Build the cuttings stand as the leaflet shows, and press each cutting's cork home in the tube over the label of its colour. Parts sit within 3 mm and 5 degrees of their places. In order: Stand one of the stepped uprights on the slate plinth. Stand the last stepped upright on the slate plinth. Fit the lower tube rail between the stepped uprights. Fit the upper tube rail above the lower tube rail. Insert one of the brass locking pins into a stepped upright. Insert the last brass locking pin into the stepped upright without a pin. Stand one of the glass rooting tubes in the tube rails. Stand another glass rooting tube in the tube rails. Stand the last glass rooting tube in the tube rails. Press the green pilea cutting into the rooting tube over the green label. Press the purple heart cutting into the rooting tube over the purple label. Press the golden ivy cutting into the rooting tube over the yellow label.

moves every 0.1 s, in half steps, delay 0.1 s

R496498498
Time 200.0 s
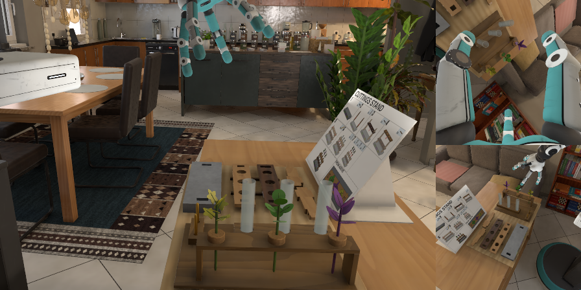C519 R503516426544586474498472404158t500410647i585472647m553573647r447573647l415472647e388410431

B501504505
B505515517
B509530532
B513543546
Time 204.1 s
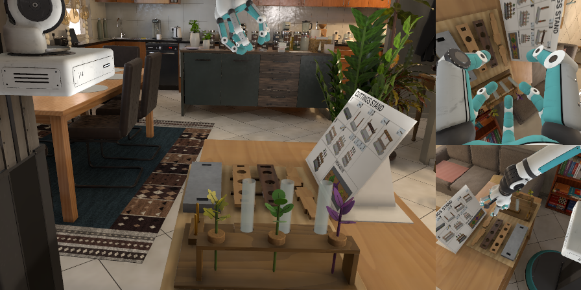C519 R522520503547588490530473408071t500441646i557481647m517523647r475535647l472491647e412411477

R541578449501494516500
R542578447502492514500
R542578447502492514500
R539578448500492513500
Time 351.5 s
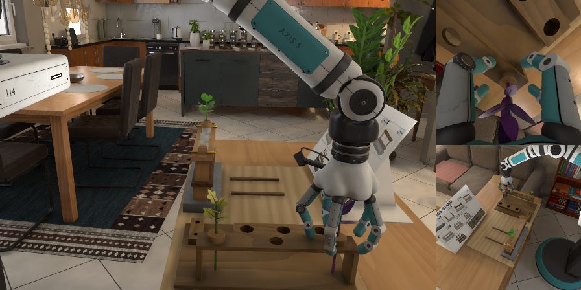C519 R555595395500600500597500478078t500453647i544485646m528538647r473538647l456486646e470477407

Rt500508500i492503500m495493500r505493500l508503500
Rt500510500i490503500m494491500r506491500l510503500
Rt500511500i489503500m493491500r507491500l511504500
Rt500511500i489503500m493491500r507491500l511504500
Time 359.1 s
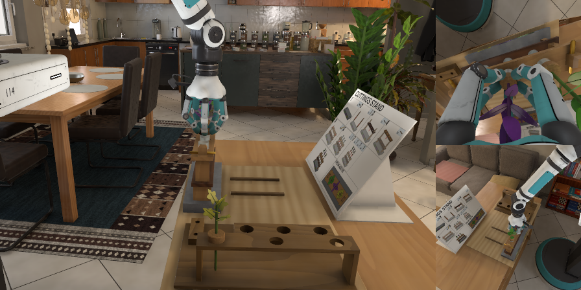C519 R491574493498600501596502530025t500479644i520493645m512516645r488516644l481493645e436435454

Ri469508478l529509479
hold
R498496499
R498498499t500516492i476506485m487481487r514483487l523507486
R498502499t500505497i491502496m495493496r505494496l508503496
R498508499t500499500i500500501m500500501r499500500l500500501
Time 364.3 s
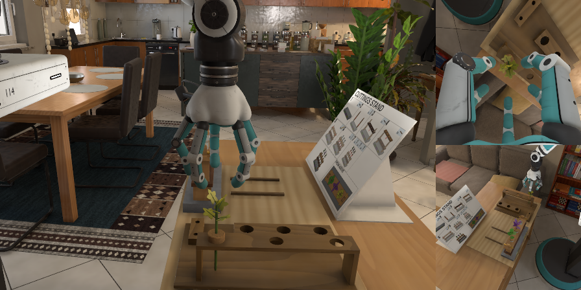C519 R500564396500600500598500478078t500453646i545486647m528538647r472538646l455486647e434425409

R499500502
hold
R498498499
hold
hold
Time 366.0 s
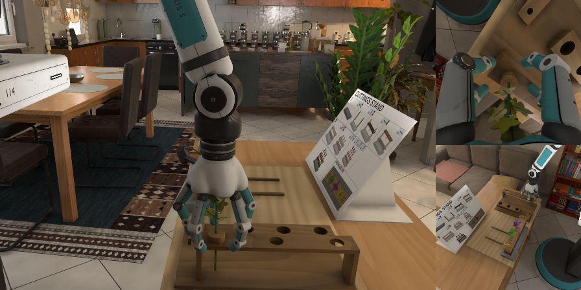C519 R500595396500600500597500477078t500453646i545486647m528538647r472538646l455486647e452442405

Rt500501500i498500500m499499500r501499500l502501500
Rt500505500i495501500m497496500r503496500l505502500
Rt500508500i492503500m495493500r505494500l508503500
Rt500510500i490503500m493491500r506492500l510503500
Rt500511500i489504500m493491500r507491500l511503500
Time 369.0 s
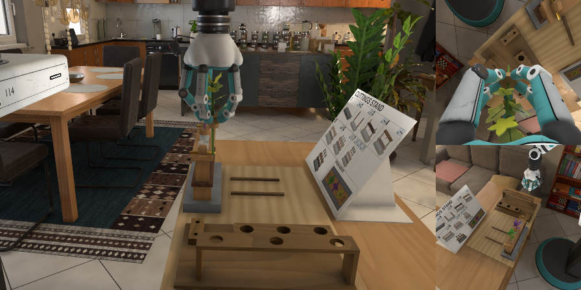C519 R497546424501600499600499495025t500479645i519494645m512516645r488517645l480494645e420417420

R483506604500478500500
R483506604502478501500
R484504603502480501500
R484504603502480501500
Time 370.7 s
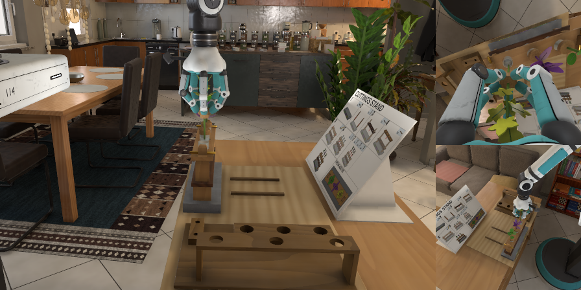C519 R491556476500600500596500529025t500479645i519494645m512516645r488517645l480494645e426423441

R497548497
R498554499
R496550498
R496540498
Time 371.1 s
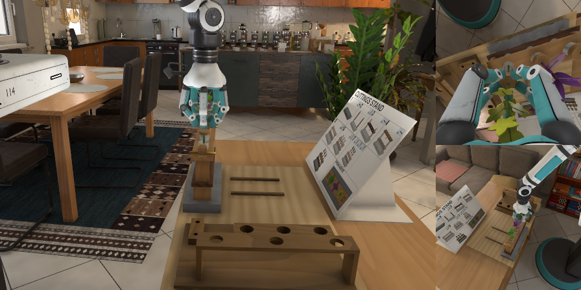C519 R491566476499600499596501529025t500479645i519494645m512516645r488517645l480494645e431427444

R497530497
R499522497
R499518497
R498514499
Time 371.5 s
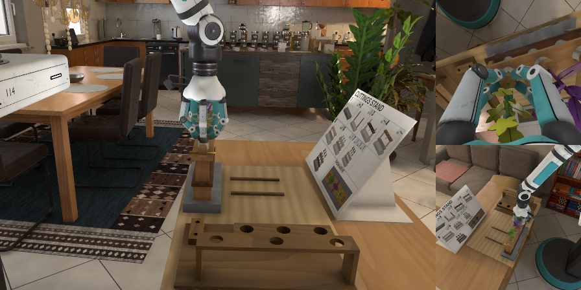C519 R491573476499600499596501529025t500479645i519494645m512516645r488517645l480494645e435430446

R498510499
hold
hold
R497494497
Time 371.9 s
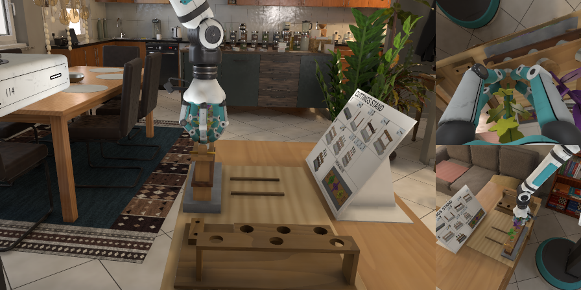C519 R491574476499600499596501529025t500479645i519494645m512516645r488517645l480494645e436431447

R497486497
R497486497
hold
hold
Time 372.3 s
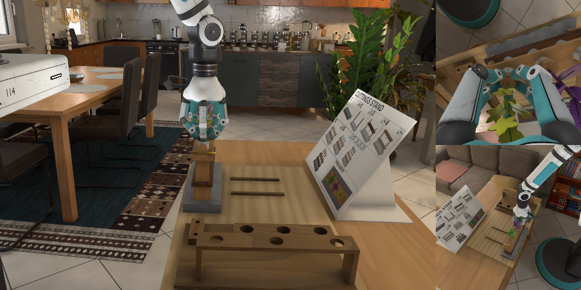C519 R491573476499600499596501529025t500479645i519494645m512516645r488517645l480494645e435430446

hold
R498502499t500511494i484505491m490486491r509486492l518505490
R498508499t500499500i499500500m500499500r500499500l501500500
Ri501500500m500501500r500501500l499500500
hold
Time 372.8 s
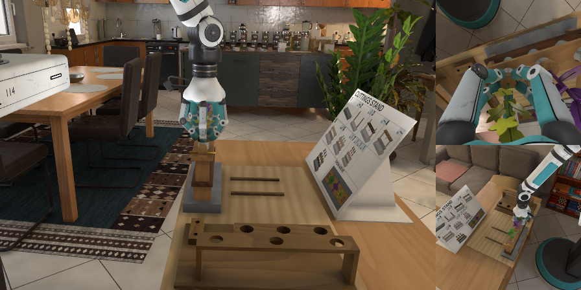C519 R491574476499600499596501529027t500478645i520493645m512517646r487517646l479493646e436431446

Rt500500499i500500499m500500499r500500499l500500499
Ri500500499m500500499r500500499l500500499
Rt500497499i503499499m502502499r498502499l497499499
Rt500497500i503499500l497499500
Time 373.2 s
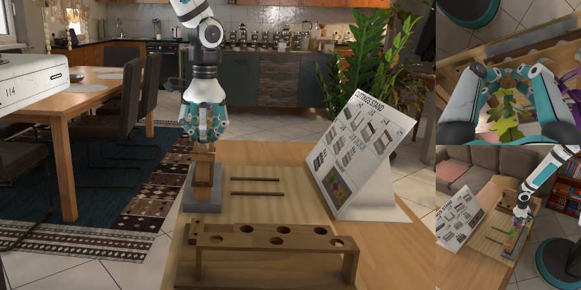C519 R491574476499600499596501529030t500477645i522493645m513519645r486519645l477493645e436431446

Ri502499500
Rt500498501i503499501m502502501r499502501l498499501
Rt500496501i505499501m503504501r497504501l496499501
R499490497t500492501i508498501m505507501r495507501l493498501
R499482497t500490501i510497501m506509501r494509501l490497501
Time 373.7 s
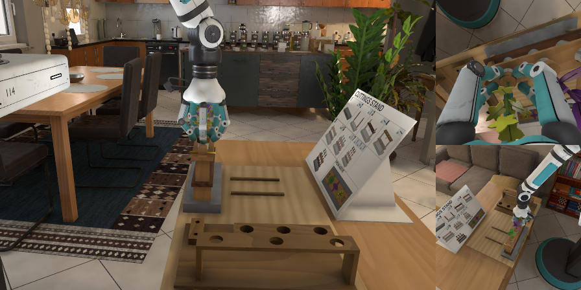C519 R491574476499600499596501529038t500473646i526492645m516522645r484522645l474492646e436431446

R497478497t500489501i511496501m507510501r493509501l489496501
R496476498t500489501i512496501m507510501r493509501l489496501
R498474499t500489500i512496500m507510500r493510500l489496500
R498468499t500489500i511496500m507510500r493510500l489496500
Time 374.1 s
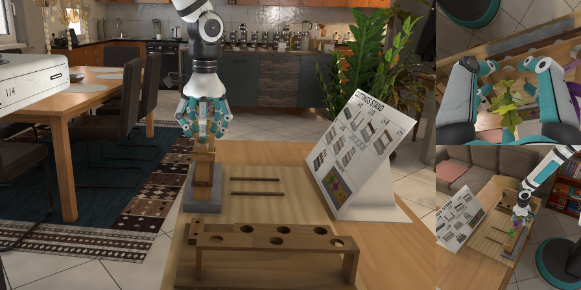C519 R491570476499600499596501529064t500459647i538488647m524532647r477532647l462488647e434429445

R499448497t500489500i511496500m507510500r493510500l489496500
R497428497t500489500i511496500m507509500r493509500l489496500
R496408498t500489500i511497500m507509500r493509500l488496500
R494396499t500489500i511497500m507509500r493509500l488496500
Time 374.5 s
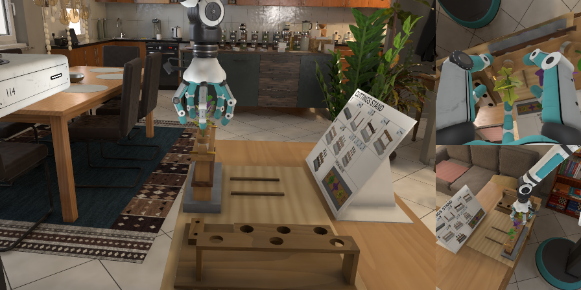C519 R491560476499600499596501529093t500445647i552483647m532544647r468544647l449483647e428424442

R481394498500500491500t500489500i511497500m507510500r493510500l489497500
R461406498499500482500t500489500i511496500m507510500r493510500l489497500
R438436496500500471500t500489500i511496500m507509500r493510500l489497500
R427468497501500465500t500489500i511496500m507509500r493509500l489496500
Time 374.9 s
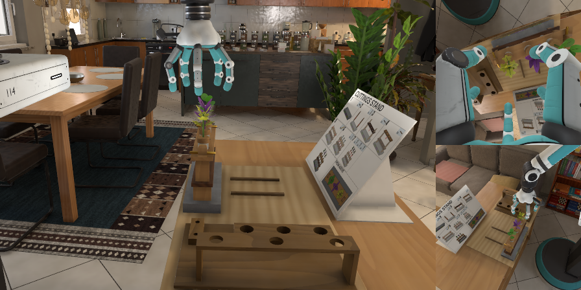C519 R486537476509600499595492529125t500429647i567478647m542557647r458557647l433478647e407413433

R431488497501500470500t500489499i511497499m506509499r494509499l489496499
R446494497500500476500t500490500i511497500m506509500r494509500l490496499
R472496498500500487500t500490500i510497500m506509500r494509500l490497499
hold
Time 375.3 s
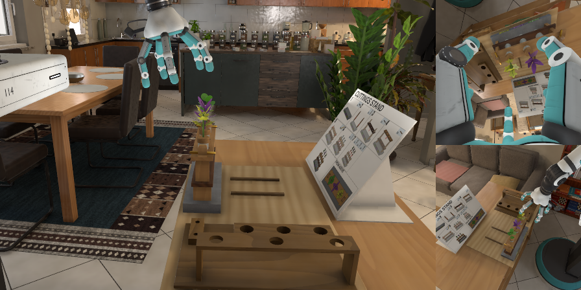C519 R474534476528596499592473529150t500417647i579474647m549567647r451567647l421474647e395410427

hold
R499500497
hold
hold
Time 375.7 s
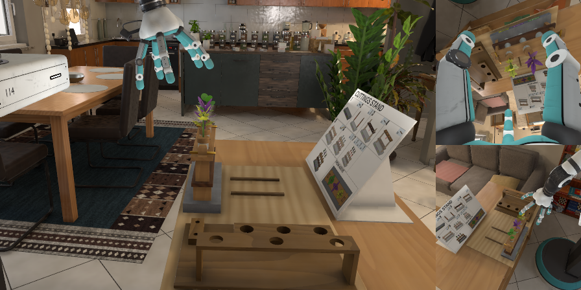C519 R473534476530595499591472529158t500410647i586472647m553573647r447573647l414472646e394410427

R499498497
hold
hold
hold
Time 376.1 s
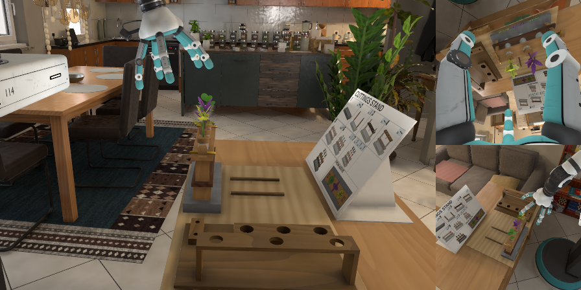C519 R473534476530595499591472529158t500410647i585472647m553573647r447573647l414472646e393410427

hold
hold
hold
hold
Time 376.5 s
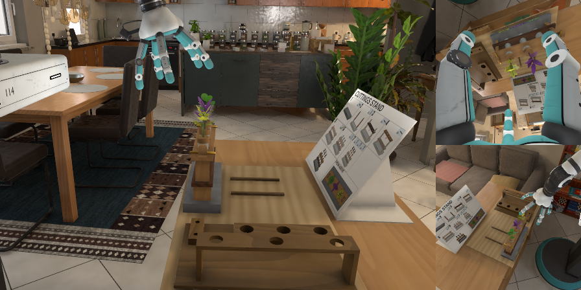C519 R473534476530595499591472529158t500410647i585472647m553573647r447573647l414472646e394410427

done
